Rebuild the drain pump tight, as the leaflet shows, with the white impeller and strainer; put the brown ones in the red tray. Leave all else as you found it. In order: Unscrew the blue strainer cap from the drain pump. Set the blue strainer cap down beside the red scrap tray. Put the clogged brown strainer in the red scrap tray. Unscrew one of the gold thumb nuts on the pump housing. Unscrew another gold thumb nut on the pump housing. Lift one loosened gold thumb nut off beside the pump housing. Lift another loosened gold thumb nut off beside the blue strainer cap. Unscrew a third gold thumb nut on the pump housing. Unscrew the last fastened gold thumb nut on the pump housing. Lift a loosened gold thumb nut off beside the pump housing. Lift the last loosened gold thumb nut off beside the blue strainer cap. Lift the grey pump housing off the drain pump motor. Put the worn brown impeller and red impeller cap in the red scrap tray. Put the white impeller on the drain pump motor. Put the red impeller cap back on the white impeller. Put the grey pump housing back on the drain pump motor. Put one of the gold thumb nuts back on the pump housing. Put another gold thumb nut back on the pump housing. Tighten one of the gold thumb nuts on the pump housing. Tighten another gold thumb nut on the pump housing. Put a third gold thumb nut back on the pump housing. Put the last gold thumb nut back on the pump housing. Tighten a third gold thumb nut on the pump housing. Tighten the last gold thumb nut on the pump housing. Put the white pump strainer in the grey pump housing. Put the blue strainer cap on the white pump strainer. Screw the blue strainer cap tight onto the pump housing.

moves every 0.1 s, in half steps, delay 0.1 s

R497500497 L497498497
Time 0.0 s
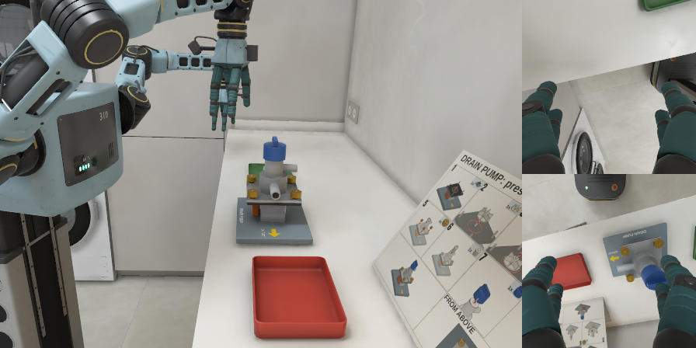C520 R488539458500600500521500598111t519434631i519566631m481566631r481434631e437503403 L472584615500600500479500402111t519566631i519434631m481434631r481566631e404528579

R497494497 L497494497
R497482497e501486504 L497482497e503486500
R496466499e501468504 L497466500e503468500
R496450499e501454504 L497448500e503454500
R496438499e500450508 L497436497e503448500
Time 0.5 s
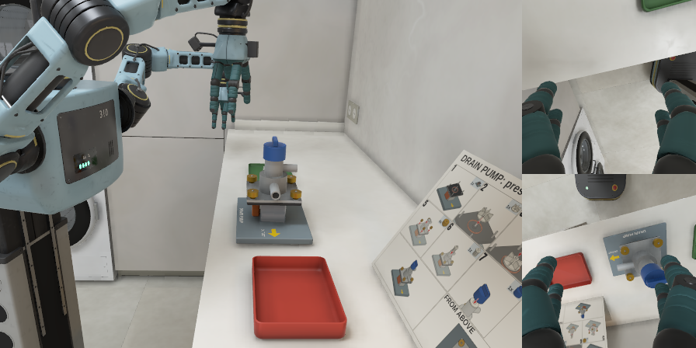C520 R488536458500600500521500598111t519434631i519566631m481566631r481434631e437501403 L472581615500600500479500402111t519566631i519434631m481434631r481566631e404526579

R497440497e500450508 L497438497e503448500
R497446497e500450506 L497444497e503450500
R497450497e501452504 L499450499e501452501
R496450499e501452504 L499450499e501452501
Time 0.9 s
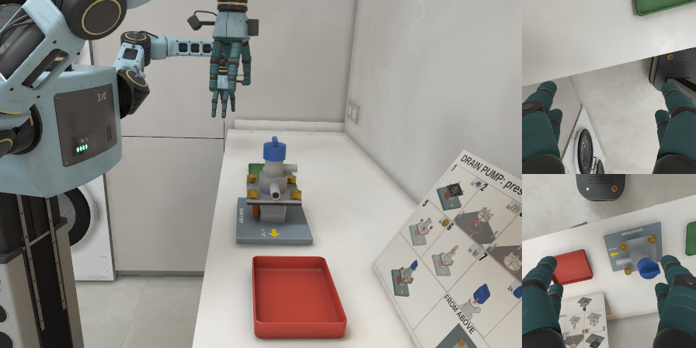C520 R488526458500600500521500598111t519434631i519566631m481566631r481434631e437492404 L472571615500600500479500402111t519566631i519434631m481434631r481566631e404517579

R496450499e501452504 L499448499e501452501
R496450499e501452504 L497450497e501452501
R497456497e501452501 L497454497e501452501
R497468497e503458497 L496468499e501460501
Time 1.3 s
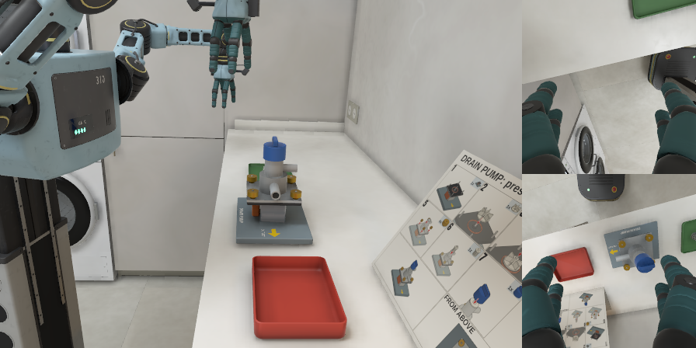C520 R488517458500600500521500598111t519434631i519566631m481566631r481434631e437483404 L472562615500600500479500402111t519566631i519434631m481434631r481566631e404508579

hold
hold
hold
hold
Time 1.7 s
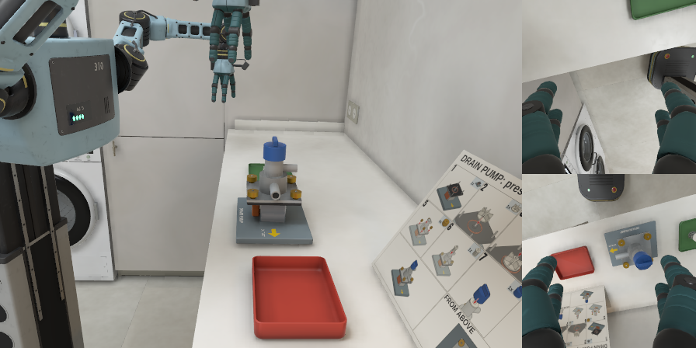C520 R488513458500600500521500598111t519434631i519566631m481566631r481434631e437477403 L472558615500600500479500402111t519566631i519434631m481434631r481566631e404503579

L497496497
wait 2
L503500494500500497500
L517504488500502492500
L535510478498504484500e506504503
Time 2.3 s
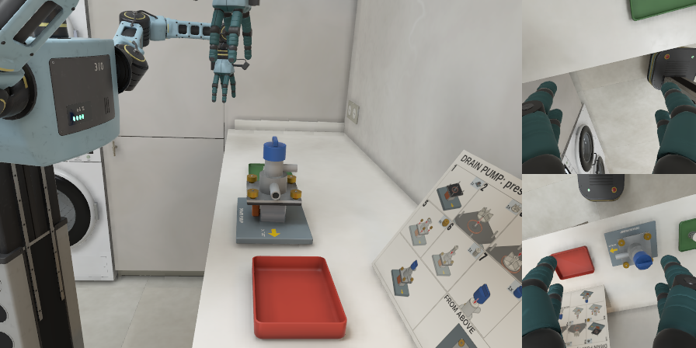C520 R488513458500600500521500598111t519434631i519566631m481566631r481434631e437477403 L473558614501600500479500402111t519566631i519434631m481434631r481566631e404503579

L555516466495506476500e506504503
L573518453492508468500e506506503
L591518438491508461500e507510504
L606516422488506452500e509512505
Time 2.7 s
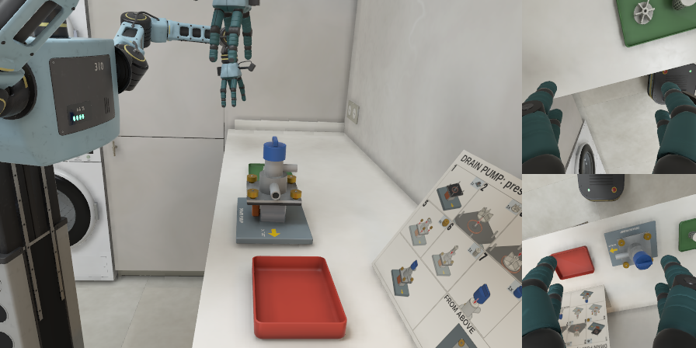C520 R488513458500600500521500598111t519434631i519566631m481566631r481434631e437477403 L486562607518598496475501403111t519566631i519434631m481434631r481566631e405504580

L617510404481504445500e509514505
L622502387475502440500e509514505
L624488375469498434500e509516505
L621474363463492431500e510518507
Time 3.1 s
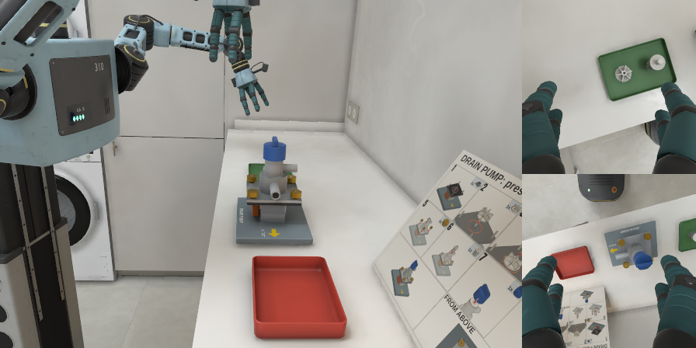C520 R488513458500600500521500598111t519434631i519566631m481566631r481434631e437477403 L506563592545588486473498404111t519566631i519434631m481434631r481566631e406505580

L612458358455488429500e510520507
L601442358448482430500e513520507
L584430367441474432500e513522507
L564424379437466436500
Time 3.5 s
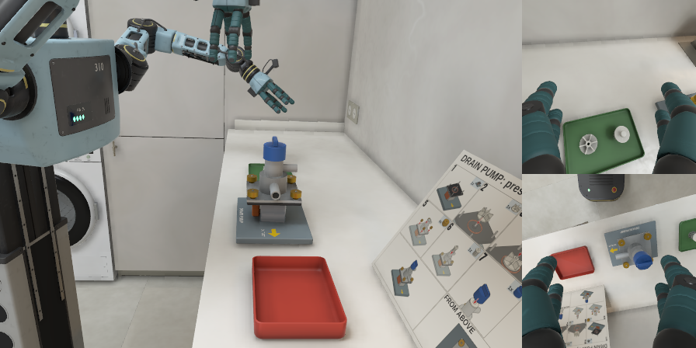C520 R488513458500600500521500598111t519434631i519566631m481566631r481434631e437477403 L527555567578556471477482404111t519566631i519434631m481434631r481566631e408508581

L542424399431458442500
L523426422427450449500
L508430452414440459500
L500438492383428471500
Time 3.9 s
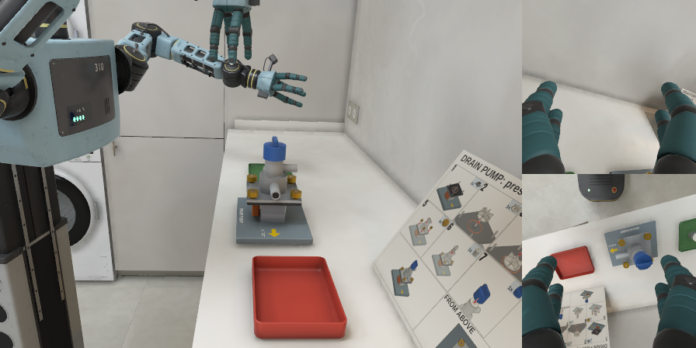C520 R488513458500600500521500598111t519434631i519566631m481566631r481434631e437478403 L535542551597516480491449414111t519566631i519434631m481434631r481566631e411510582

L505460532348418484500
L517500552329416499500e560562507
L522546541332420516500e575564503
L520578502346428530500e590558496
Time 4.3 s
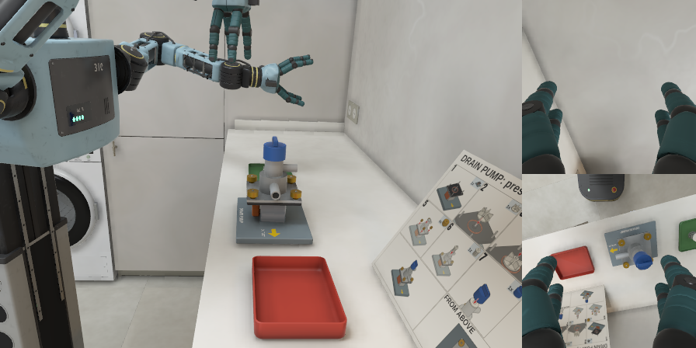C520 R488513458500600500521500598111t519434631i519566631m481566631r481434631e437478403 L538538558596513525513401502111t519566631i519434631m481434631r481566631e420520584

L506592459364438541500e596544484
L490586418379444550500e597534477
L471572392395452557500e596520470
Re503498500 L452552374412460562500e590506464
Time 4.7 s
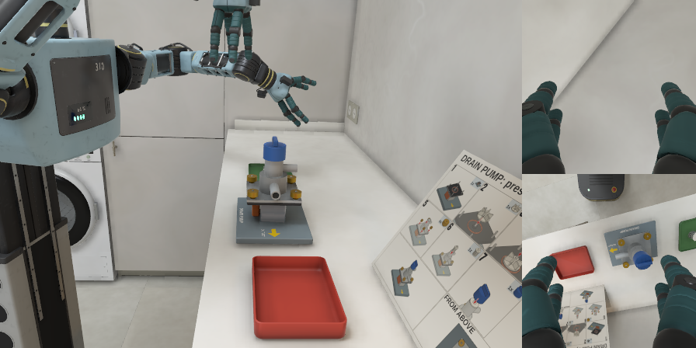C520 R488513458500600500521500598111t519434631i519566631m481566631r481434631e437477403 L538553550579554529521432570111t519566631i519434631m481434631r481566631e433526582

Re504502501 L435530368429468565500e584492462
Re504508504 L424508371445474566500e578482459
L417490381459482563500e567478459
L415476395470486560500e560470458
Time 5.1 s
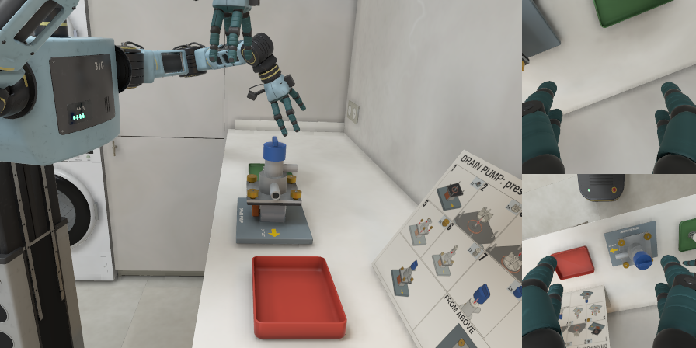C520 R488513458500600500521500598111t519434631i519566631m481566631r481434631e438477403 L527560527546588511522477595111t519566631i519434631m481434631r481566631e447526576

L416466411480490556500e550468462
L421462426487494548500e542470465
L428462442491496541500e535470467
L440466456495498534500e525474474
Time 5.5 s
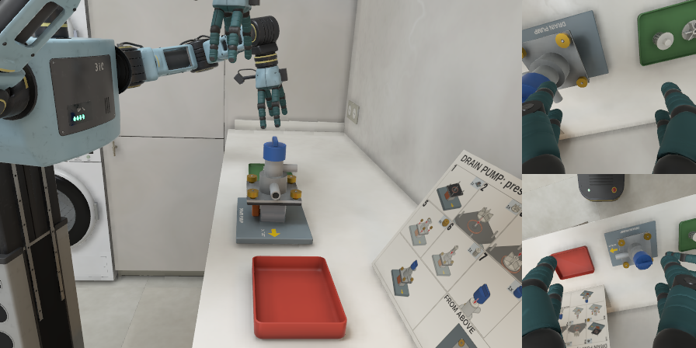C520 R488513458500600500521500598111t519434631i519566631m481566631r481434631e438477403 L512554512516599501520495598111t519566631i519434631m481434631r481566631e457520569

L453472468498500526500
L467480479499500518500
L481488488
hold
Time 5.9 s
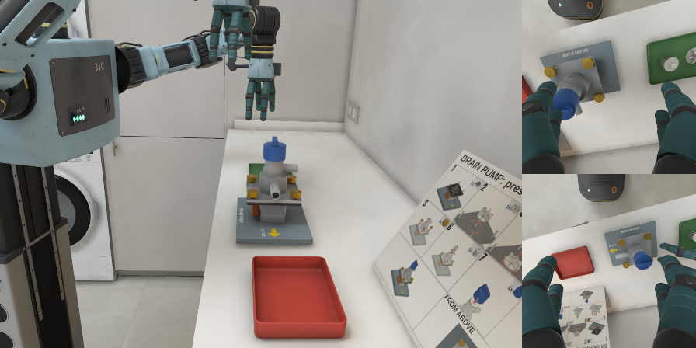C520 R488513458500600500521500598111t519434631i519566631m481566631r481434631e438478403 L504550506501600500520500598111t519566631i519434631m481434631r481566631e460517566

hold
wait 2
L496498499
L494498497
hold
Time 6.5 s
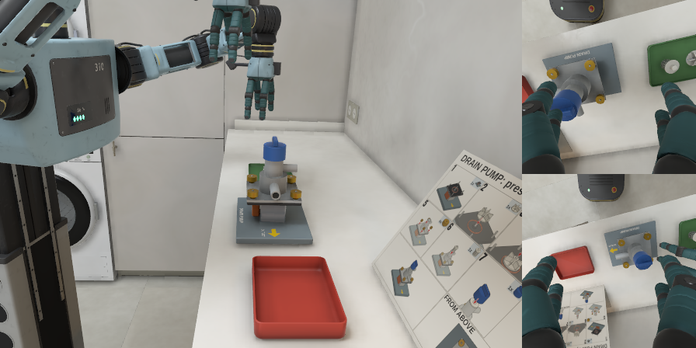C520 R488513458500600500521500598111t519434631i519566631m481566631r481434631e438478403 L504550506500600500520500598111t519566631i519434631m481434631r481566631e461516565

hold
hold
R493516487 L497498497
R490536476e498496465
R484568456e496498438
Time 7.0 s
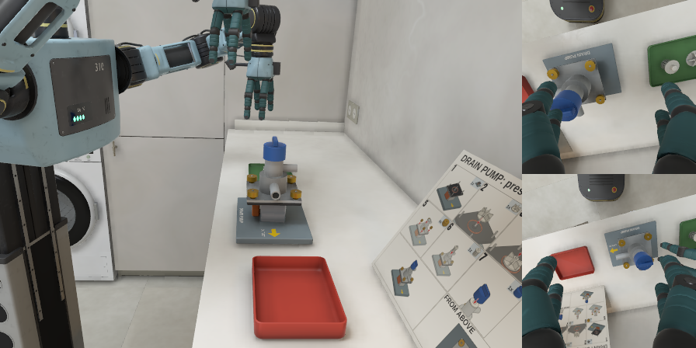C520 R487515457500600500521500598111t519434631i519566631m481566631r481434631e438478402 L503550506500600500520500598111t519566631i519434631m481434631r481566631e461516565

R479594441e496504421
R476610433e497512414
R476612433e496516421
R479592444500498500500
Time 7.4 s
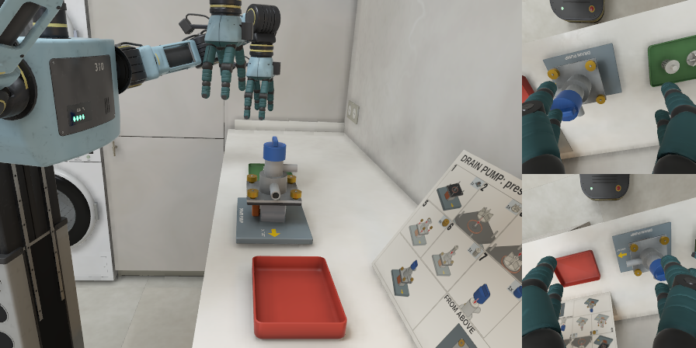C520 R485531448500600500521500598111t519434631i519566631m481566631r481434631e437478389 L503550506500600500520500598111t519566631i519434631m481434631r481566631e461516565

R484566459
R488536478
hold
hold
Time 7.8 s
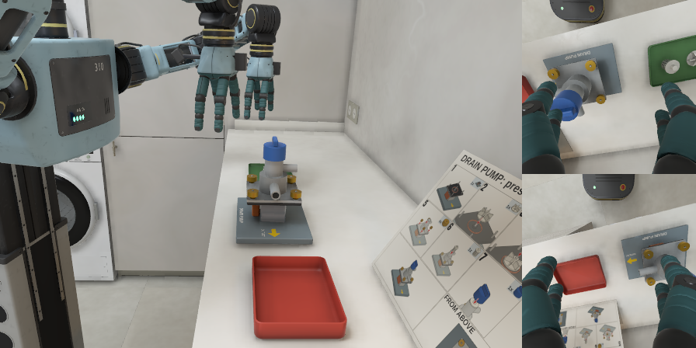C520 R482543441500600500520500598111t519434631i519566631m481566631r481434631e436480380 L503550506500600500520500598111t519566631i519434631m481434631r481566631e460516565

hold
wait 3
R496498496
hold
hold
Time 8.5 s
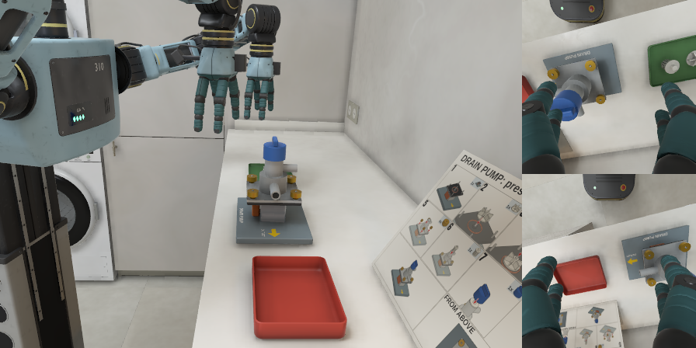C520 R482543441500600500520500598111t519434631i519566631m481566631r481434631e436480380 L503550506500600500520500598111t519566631i519434631m481434631r481566631e461516565

R496498499
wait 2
B502503505
B508511519
B516522536
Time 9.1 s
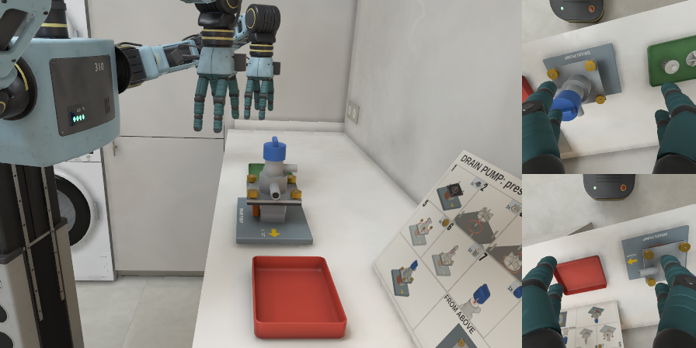C520 R482543441500600500519500598111t519434631i519566631m481566631r481434631e437480380 L503549506500600500519500598111t519566631i519434631m481434631r481566631e460516566

B521531550
B523535556
B522533553
B518526542
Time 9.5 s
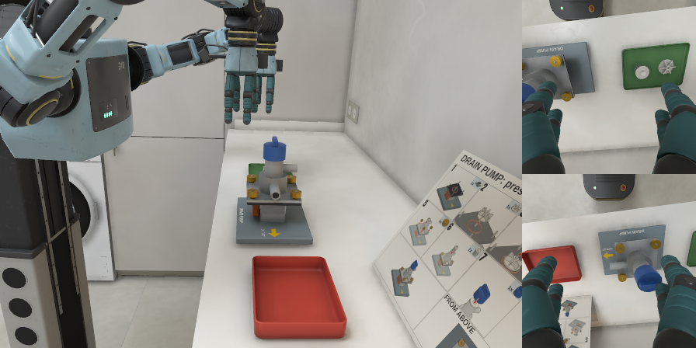C520 R495543465500600500506500600111t519434631i519566631m481566631r481434631e458480399 L507550533500600500506500600111t519566631i519434631m481434631r481566631e456516586

B511515525
hold
hold
hold
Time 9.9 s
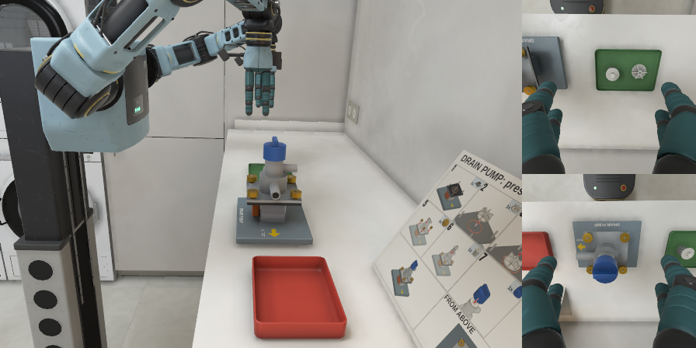C520 R501543483500600499497501600111t519434631i519566631m481566631r481434631e469480410 L507550551500600499497501600111t519566631i519434631m481434631r481566631e452516598

hold
R504502513
hold
hold
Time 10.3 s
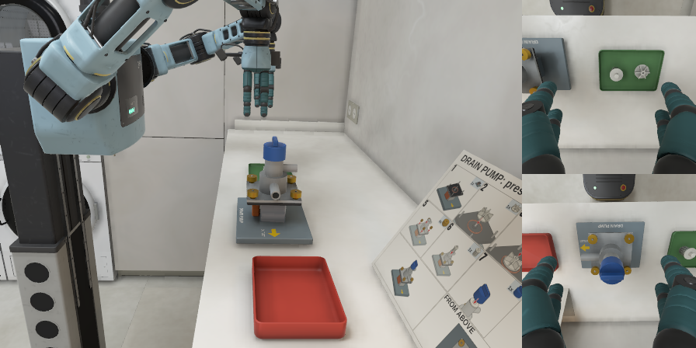C520 R500543480500600500497500600111t519434631i519566631m481566631r481434631e469480411 L507549548500600500498500600111t519566631i519434631m481434631r481566631e452516597

hold
hold
hold
hold
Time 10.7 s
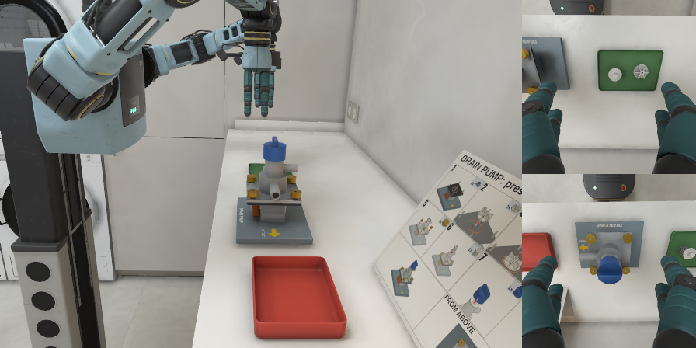C520 R500543481500600500497500600111t519434631i519566631m481566631r481434631e469480411 L506549549500600500497500600111t519566631i519434631m481434631r481566631e452516597

hold
R506514500t500511500i500490500m500490500r500510500
R513530498t500512500i500488500m500488500r500512500
R527558498t500511500i500489500m500489500r500511500
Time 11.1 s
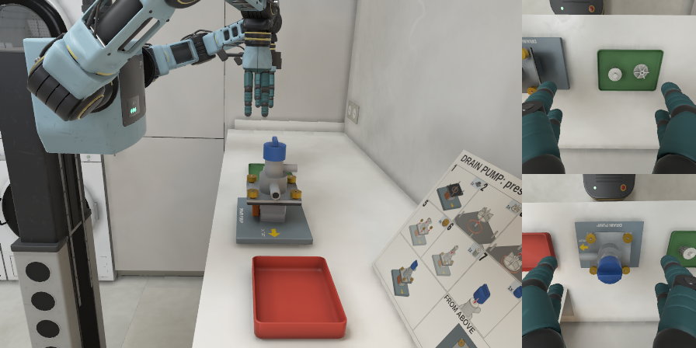C520 R501543481500600500497500600111t519436631i519564631m481564631r481436631e469480411 L507550549500600500497500600111t519566631i519434631m481434631r481566631e452516597

R540580499t500511499i500490499m500490499r500510499e530534518
R547596501t500511500i500489500m500489500r500511500e534542522
R548598502t500511500i500489500m500489500r500511500e536544523
R537580502t500505500i500489500m500489500r500511500e530540521
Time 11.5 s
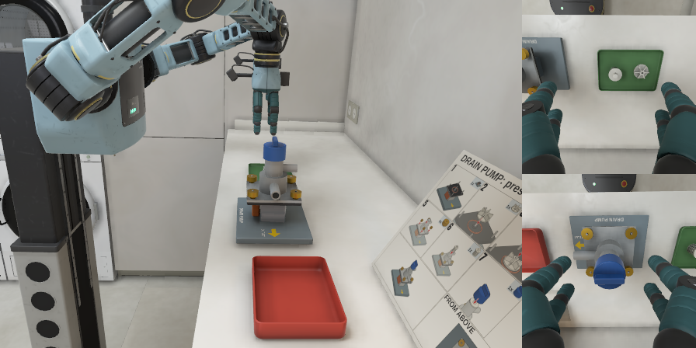C520 R507556481500600500497500600081t519452631i519550631m481550631r481450631e474486414 L507550549500600500497500600111t519566631i519434631m481434631r481566631e452516597

R525558500t500505500i500496500m500496500r500504500e521530515
R513532498t500504500i500496500m500496500r500504500
R503512497t500505500i500493500m500493500r500507500
Rt500519497i500470494m500470494r500530494
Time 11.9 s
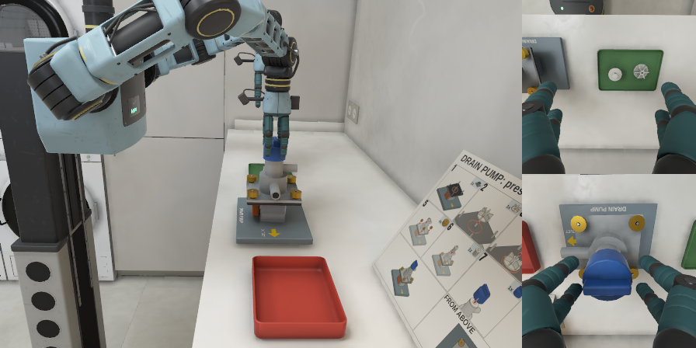C520 R513568482500600500497500600065t519460631i519541631m481541631r481459631e478491417 L507550549500600500497500600111t519566631i519434631m481434631r481566631e452516597

Rt500508499i500489499m500489499r500511499
Rt500496500i500505500m500505500r500495500
Rt500490501i500513501m500513501r500489501
Ri500511501r500489501
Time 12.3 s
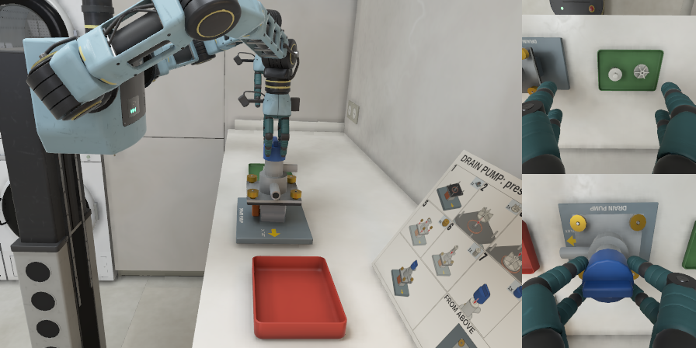C520 R513568482500600500497500600044t519468630i519529630m481529630r481469631e478492417 L507550549500600500497500600111t519566631i519434631m481434631r481566631e452516597

Rt500498500i500505500m500504500r500496500 L497498497
Rt500512500i500488500m500488500r500511500
R499498496t500512500i500488500m500488500r500511500
Rt500512500i500488500m500488500r500512500
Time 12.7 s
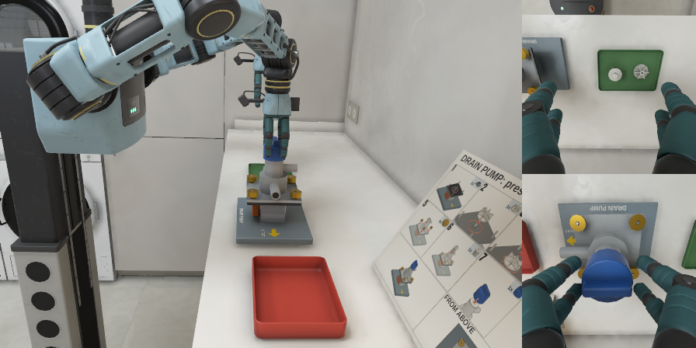C520 R513568482500600500497500600050t519467631i519534631m481533631r481465632e478492417 L507550549500600500497500600111t519566631i519434631m481434631r481566631e452516597

Rt500504499i500494499m500494499r500506499
R497498497t500518494i500473490m500473490r500528490
Rt500533484i500453472m500453472r500547473
Rt500537481i500449465m500449465r500551466
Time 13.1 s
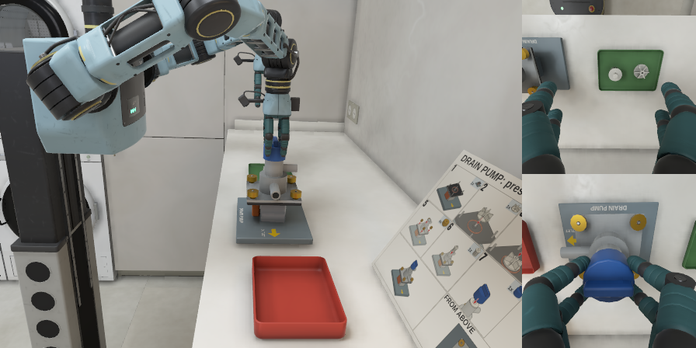C520 R513568482500600500497500600037t519473630i519527631m481526631r481473631e478492416 L507550549500600500498500600111t519566631i519434631m481434631r481566631e452516597

Rt499531486i500455473m500455473r500545474
R497496497500496500500t499533483i500451467m500451467r500548468
R497496497500492500500t499536480i500448461m500448461r500551462
R499496499500482500500i500448462m500449462r500551463
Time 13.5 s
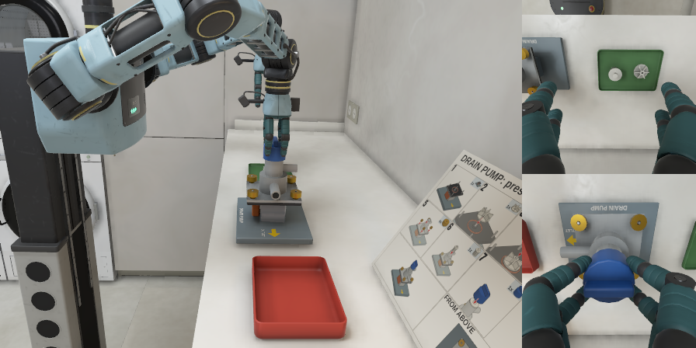C520 R513568482500600500496500600035t520475630i519526630m481525630r481474630e478492416 L507550549500600500497500600111t519566631i519434631m481434631r481566631e452516597

R497496497500468500500t498536481r500551464
R496494499500444500500t498537480i500447459m500448460r500552461e506512497
R496494499500416500500
R497494497500394500500i500447460e511520494
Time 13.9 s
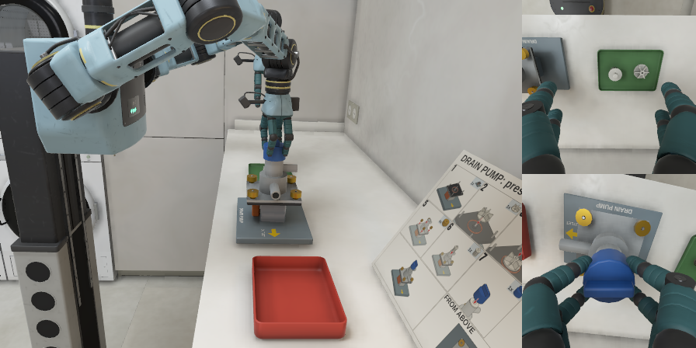C520 R513568482500600500473500596035t520475629i519526630m481525630r481474630e479493415 L507550549500600500497500600111t519566631i519434631m481434631r481566631e452516597

R497494497500386500500
R497494497500384500500t499533483i500451466m500451466r500548468
R497494497499384499500t499536480i500447460m500448460r500551462e510522496
R497494497499382499500
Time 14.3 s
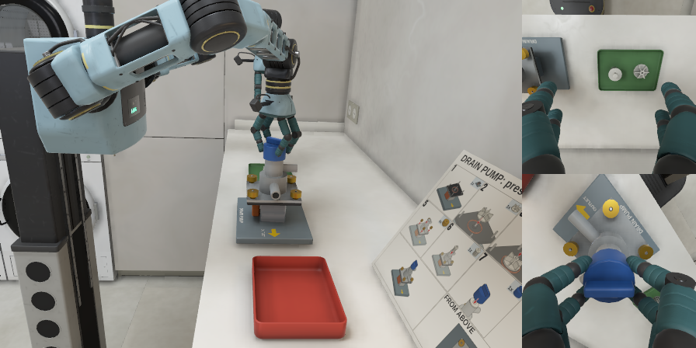C520 R513568482500600501418499557035t520475629i519526630m481525630r481474630e481497413 L507550549500600500497500600111t519566631i519434631m481434631r481566631e451516597

R497494497500382500500e508518500
R497494497500384500500
R497494497501384499500e507516498
R497494497500384497500
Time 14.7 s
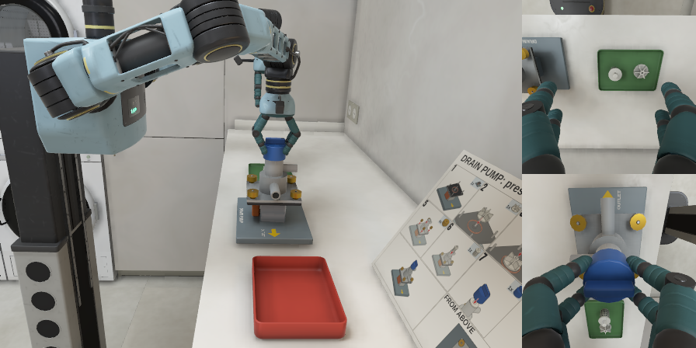C520 R513568482499600500401499489035t520475629i519526630m481525630r481474630e482501412 L507549549500600500497500600111t519566631i519434631m481434631r481566631e452516597

R499494499501382499500
R499496499500404500500e506514500
R499496499500442500500
hold
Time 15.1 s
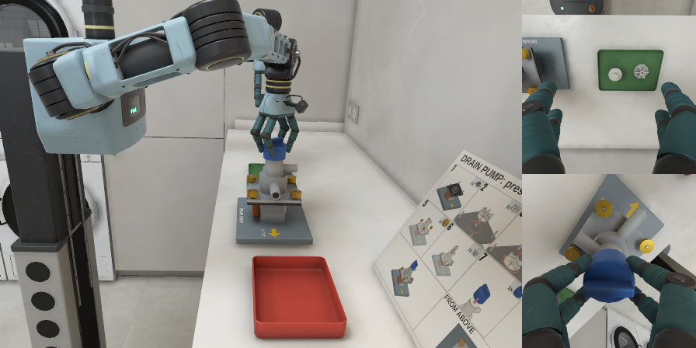C520 R513568482499600500427499431035t520475629i519526630m481525630r481474630e484504411 L507549549500600500498500600111t519566631i519434631m481434631r481566631e452516597

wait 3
Rt499520493i501468486m501468486r501531487
R499496499501502499500t501500500i500501500m500499500r500501500
R499496499501506499500t500498500i500502500m500502500r500498500
R497496497501516499500t500496500i500503500m500503500r500496500
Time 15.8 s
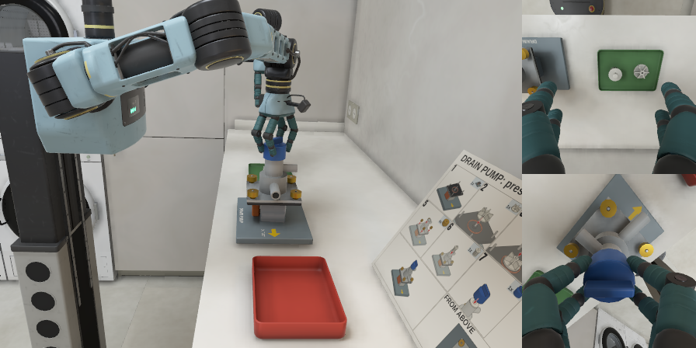C520 R513568482499600500431500427037t520474630i519527631m481527631r481474630e484504411 L507550549500600500497500600111t519566631i519434631m481434631r481566631e452516597

R497496497500550500500t499492500i500507500m500508500r500491500
R497498497500590500500t499490501i500508500m500508500r500490500e496486507
R497500497500618500500t499494501m500507500r500493500
R497500497500628500500i500503500m500503500r500497500e493480510
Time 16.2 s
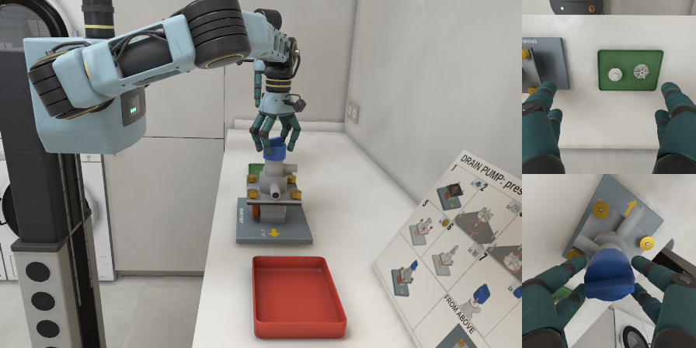C520 R513567482500600500410500456054t520465630i519535631m481535631r481465631e483502412 L507550549500600500497500600111t519566631i519434631m481434631r481566631e452516597

R497498497500630500500
R497498497500630500500e492478511
R497498497500630500500
R499498499500630500500e492476514
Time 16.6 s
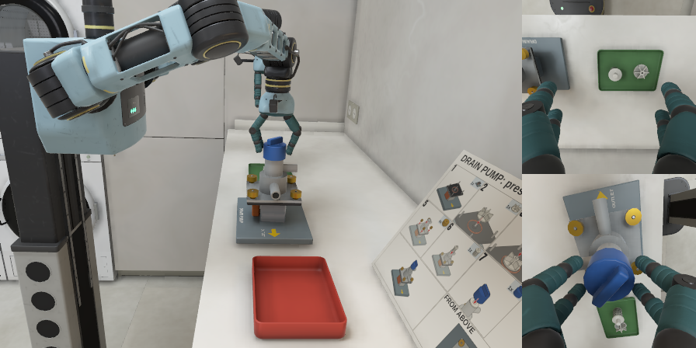C520 R513567482500600500403500524057t519464631i519537631m481537631r481463631e482499412 L507550549500600500497500600111t519566631i519434631m481434631r481566631e452516597

R497500497500630500500
R497500497500630500500e488474516
R497500497501630501500
R499498499501630501500e486474517
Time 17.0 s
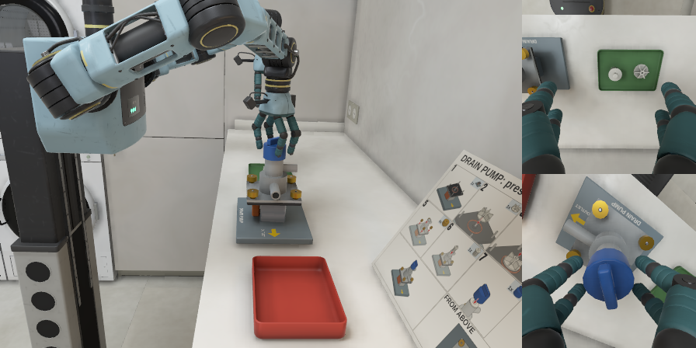C520 R513568482500600500450500586057t519464631i519537631m481537631r481463631e480495414 L507550549500600500497500600111t519566631i519434631m481434631r481566631e452516597

R499498499500630500500
R497498497500630500500e485472521
R497498497500630500500
R497498497500630500500e492486511
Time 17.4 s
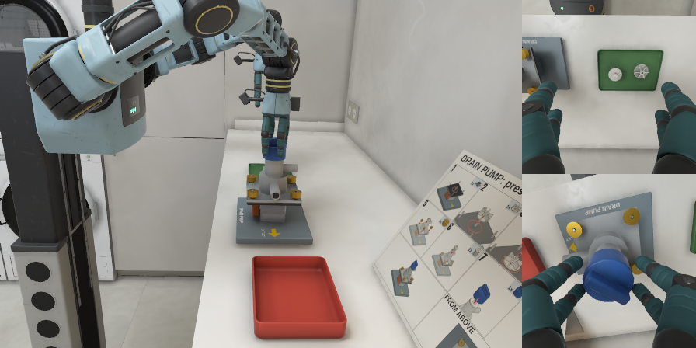C520 R513568482500600500527500596057t519464631i519537631m481537631r481463631e477490418 L507550549500600500497500600111t519566631i519434631m481434631r481566631e452516597

R497498497500630500500
R497498497500630500500e500500503
R497500497500630500500e501504499
R497500497500630500500
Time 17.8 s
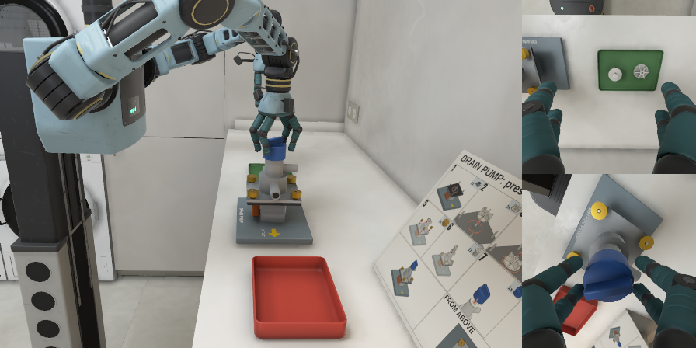C520 R513567482500600500588500548057t519464631i519537631m481537631r481463631e476487419 L507550549500600500497500600111t519566631i519434631m481434631r481566631e452516597

R497500497501630499500e501504499
R497498497501630499500
R497498497500630500500e504504499
R497498497500630500500e504504501
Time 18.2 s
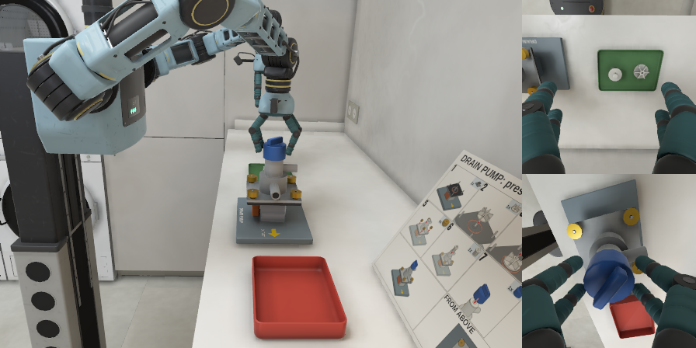C520 R513568482500600500596500470057t519464631i519537631m481537631r481463631e476487419 L507550549500600500497500600111t519566631i519434631m481434631r481566631e452517597

R499498499500630500500
R497500497500624500500e504506499
R497498497500586500500
R497500497500544500500
